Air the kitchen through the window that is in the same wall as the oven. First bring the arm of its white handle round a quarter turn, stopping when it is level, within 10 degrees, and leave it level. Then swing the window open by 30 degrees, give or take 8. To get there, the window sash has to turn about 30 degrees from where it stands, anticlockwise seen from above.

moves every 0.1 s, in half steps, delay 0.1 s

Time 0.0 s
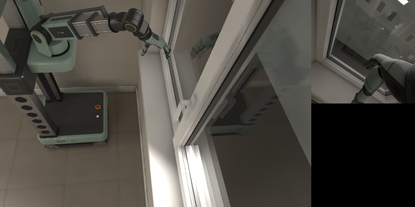C558 R523694442500600500599500511096t515488623i521606624m504606625r487607622e477656445

hold
R497498492503502497500t500503501i500497501m500496500r500496500
R491496478508508494500t500507501i500493501m500493500r500493500
R484492459514514488500t500510501i500490501m500490500r500490500
R478490443519520485500t500511500i500490500m500490500r500490500
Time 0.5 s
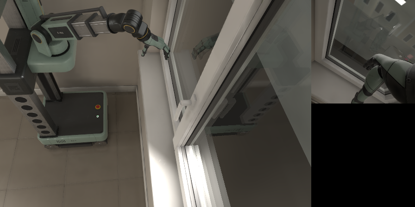C558 R522694439503600504600497508089t515495624i521598626m504599625r488599622e474656442

R473488430522524483500t500510500i500490500m500489500r500490500
R470488421525528480500t500510500i500490500m500489500r500490500
R468488417526530478500t500506500i500496500m500495500r500495500
R468488414528530477500t500505500i500496500m500495500r500495500
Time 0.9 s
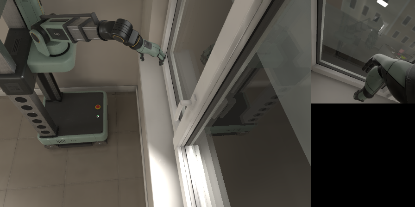C558 R518692427516597516599486492065t515507624i521586626m504587625r488587622e464659431

R470488416528530477500t500504500i500498500m500499500
R473488416529532478500t501515499i500492499m500496499r500497500
R474488417529532478500t500501500i500498500m500498500
R477488417528532477500m500499500
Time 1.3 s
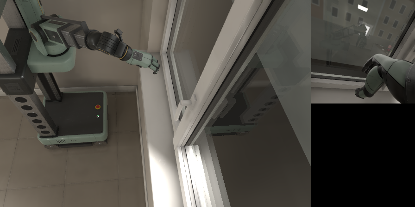C558 R513690414532590528593476471051t516517624i521581625m504583625r488584622e455663420

R480488420528530477500
R483488420528530477500i500501500
R485486420528530477500
R487486421526532478500
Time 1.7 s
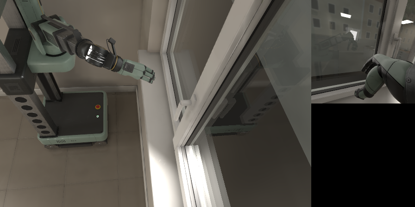C558 R511687400549580535582471451058t515511624i521583625m504583625r488584622e448667411

R490486421526532478500
R494486422528530477500
R498486421528530477500
R501486421528530477500
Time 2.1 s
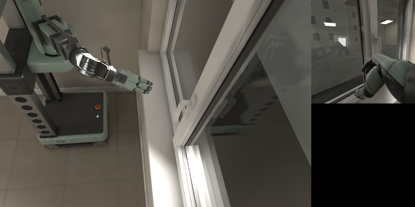C558 R510684387565566537568470433058t515511624i521583625m504583625r488584622e443671404

R504488421528532477500
R507486423528532477500
R512488423528530477500
R517488425528530477500
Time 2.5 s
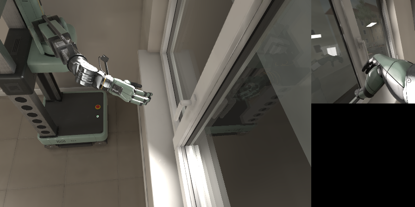C558 R511682374579551534551474418058t515511624i521583625m504583625r488584622e443674397

R521488423528530477500
R524488423529530475500
R528488424531530477500
R534488424531530477500
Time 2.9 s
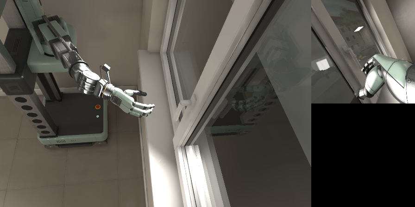C558 R515679360590534526533484407058t515511624i521583625m504583625r488584622e446677392

R537488427529530478500
R537490433525526480500
R533490443521522481500
R529492456517518485500
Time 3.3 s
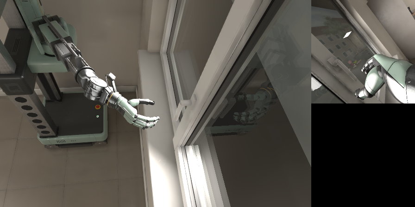C558 R521677348597519516517495402058t515511624i521583625m504583625r488584622e453678387

R521494470513512490500
hold
hold
R503498500500502500500
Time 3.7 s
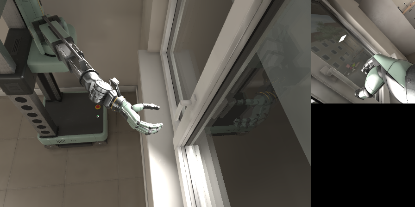C558 R523676344598514512512500401058t515511624i521583625m504583625r488584622e456679385

hold
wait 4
R503500503
R503498503
hold
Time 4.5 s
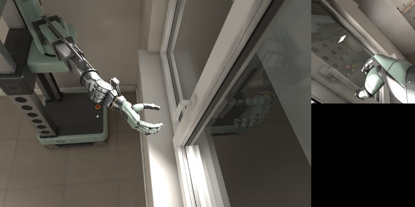C558 R524676344598514512512500401058t515511624i521583625m504583625r488584622e456679386

hold
hold
R521504504t500502500i500498500m500498500r500498500
R543508508t500505500i500495500m500495500r500495500
R570510511t500505500r500495500
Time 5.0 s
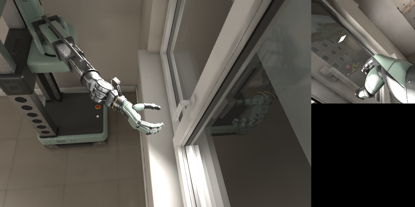C558 R526676345598514512512500401054t515512624i521581625m504581625r488582622e458679386

R582510512t500505500i500495500m500495500r500495500
R584508514t500504500i500495500m500495500r500495500
R572504511t500504500i500495500m500495500r500495500
R555502509t500504500i500495500m500495500r500495500
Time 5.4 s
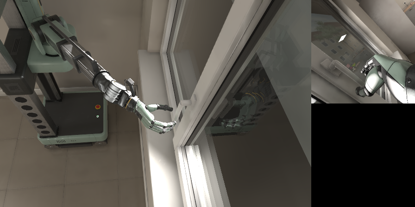C558 R539678346598514512512500401042t515518624i521574625m504575625r488575622e470680386

R538500506t500504500i500495500m500495500r500495500
R524498504t500504500i500495500m500495500r500495500
Rt500504500i500495500m500495500r500495500
R504498501t500504500i500495500m500495500r500495500
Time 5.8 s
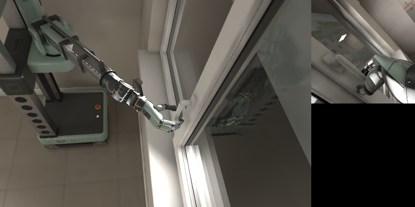C558 R544678347598514511512500401031t515523624i521568626m504568625r488569622e474680387

Rt500504500i500494500m500495500r500495500
Rt500505500i500494500m500495500r500495500
Rt500505500i500494500m500495500r500495500
Rt500505500i500494500m500495500r500495500
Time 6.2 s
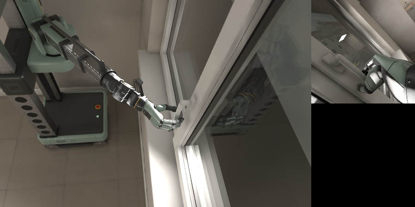C558 R544678347598514512512500401019t516528625i521561626m504562625r488562622e474680387

Rt499505500i500495500m500495500r500495500
Rt499505500m500495500r500496500
R501498499497500500500t500505500m500497500r500499500
R503498491490500499500t500505500r500500499
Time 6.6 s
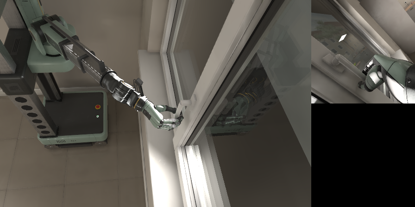C558 R544678347598514512512500401007t515534625i521556626m504556625r488559622e474680387

R504498479480500498500t501505499i500497499m500499500r500498499
R505496466472500498500t500502500i500500499m499500500
R506492456465500497500t500505499m499500500r500498500
R507488446459500494500t500509498i500501500m500501500
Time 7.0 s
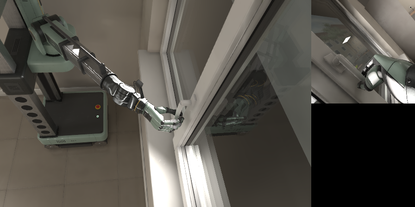C558 R545677344598514510512486402016t515525627i521555625m503556625r488557621e475683383

R507484440456500494500t500517497m501500500
R507482435453502494500t500525496i500500501
R508480433453502494500t499536494
R508476433453502494500t499545492
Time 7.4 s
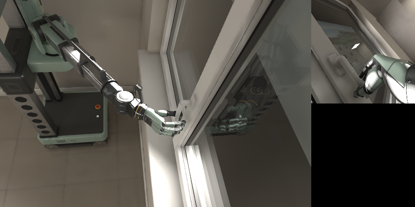C558 R545675338599514507512461409032t516509627i521556626m504556625r488557621e476687376

R509472439452502493500t500550490
R507470443452502493500t501554487
R506466448452502493500t502553486
R505462452455502493500
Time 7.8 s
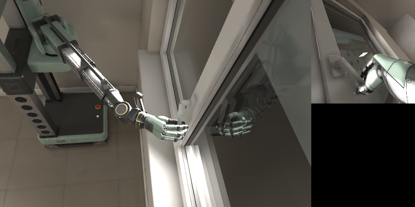C558 R546671332599512503510437423018t513522627i521556626m504556625r488557621e478689368

R503458456455500493500
R501456462453500494500
R501452465452500493500
R499450469452500493500t503538487
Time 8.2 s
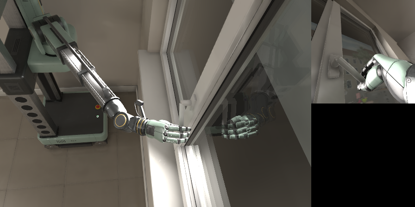C558 R547666327600509500507419442014t513527626i521556626m504556625r488557621e479690359

R501448473452500493500t503537487
R499446477452500493500
R498444482453500494500
R497442486453498494500
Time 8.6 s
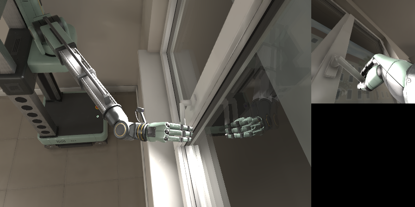C558 R547661324600505498504406466013t514528626i521556626m504556625r488557621e481688351

R498442490453498494500
R497444494456498494500
R497446497460498495500
R497452500469498495500t500535488
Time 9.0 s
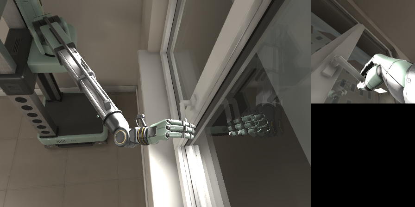C558 R547655323600502497501401490013t515528626i521556626m504556625r488557621e482685344

R496458502477500498500
R496466502486500497500
Rt499535488
hold
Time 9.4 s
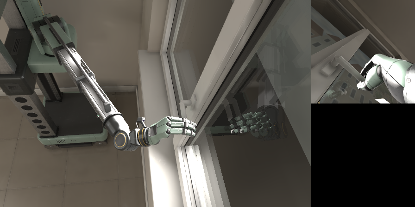C558 R547653323600500497500400499013t515528626i521556626m504556625r488557621e482684342

hold
R486492500500498500500t498535488
R474508498500496500500
R459510494
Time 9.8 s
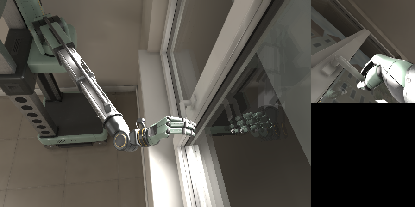C558 R547654323600500498500400499007t514534625i521556626m504556625r488557621e482685341

R446504490499494501500
R436496486499494501500t499523490
R430492483499492501500t499519492
R420490479500492500500t500516493
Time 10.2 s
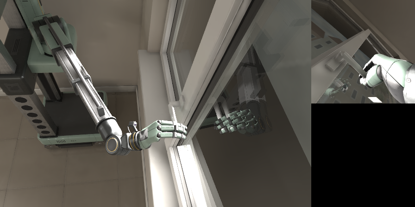C558 R538656321600500501500400500000t513546622i521556626m504556625r488557622e474687338

R415488476500490500500t500514494i500499499
R409488471500490500500t501512494
R409488468499490501500t501510495r500499500
R410488464499490501500t502509496
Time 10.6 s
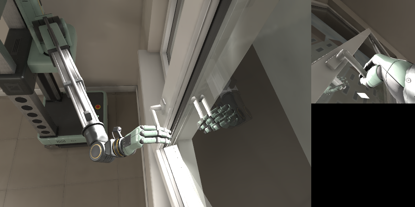C558 R524656316600500506500400499000t512545622i521556625m504556625r487557622e462687332

R413490464499490501500t502508497
R419492464500490500500t503508497
R426492465500490500500t503507498
R433492466500492500500t503506498
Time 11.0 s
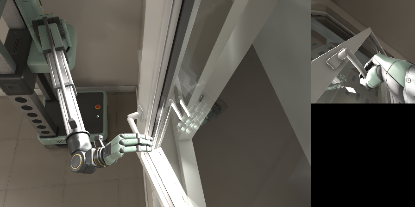C558 R510656309599500512500400500000t513544622i521556625m504556625r487557622e451686323

R441494466499494501500t503505499
R448494470499494501500t503504499
R457494473t503503499
R464496477500496500500t502503499
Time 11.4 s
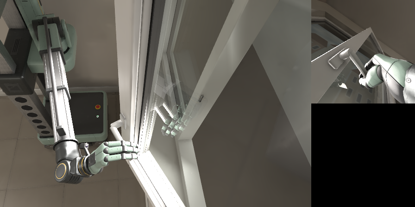C558 R501655303599500515500400500000t515543623i521556625m504556625r487556622e443686316

R471496481500496500500t502502499
R480496486t501501499
R487498490t501500500
R493498496
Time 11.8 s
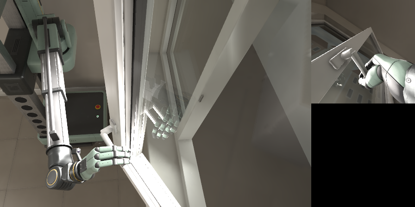C558 R497655300599500517500400500000t517542623i521556625m504556625r487556622e440686312

Rt500499501
Rt499498501
hold
Rt499498501
Rt499497501
Rt499498500
hold
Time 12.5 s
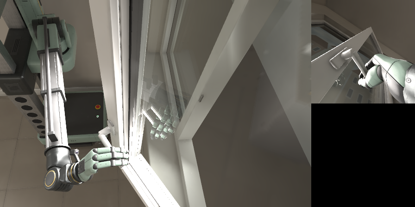C558 R496655300599500517500400500003t515538624i521556625m504556625r487556622e439686311

R504496504
hold
hold
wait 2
R500498503t500496500i500504500m500504500r500504500
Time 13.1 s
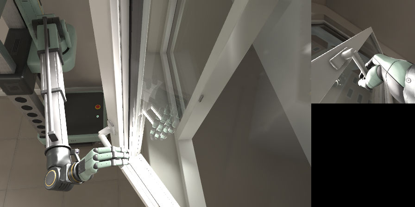C558 R496655300599500517500400500003t515538624i521556625m504556625r487556622e439686312

R499498501t500492500i500508500m500508500r500508500
Rt500490500i500511500m500510500r500509500
R497498500t500489500i500511500m500511500r500509500
R496498499t500489500i500511500m500511500r500510500
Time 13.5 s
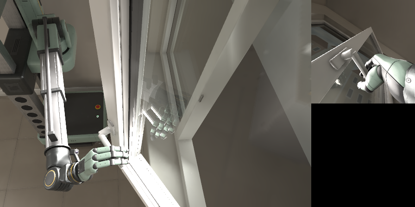C558 R496655300599500517500400500024t515528624i521567625m504567625r487566622e439686311

R494498497t500488500i500511500m500511500r500511500
R493498496t500488500i500511500m500511500r500511500
R490498493t500488500i500511500m500511500r500512500
R479498488r500509500
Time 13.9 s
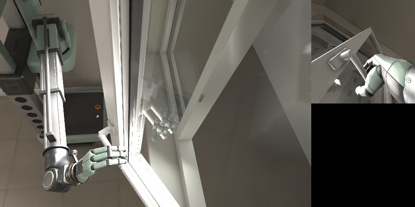C558 R494655299599500517500400500053t515513624i521581625m504581625r487580622e438686310

R466498484500502500500t500495500
R447498477500504500500
R427498472500508500500
R405498472500514500500
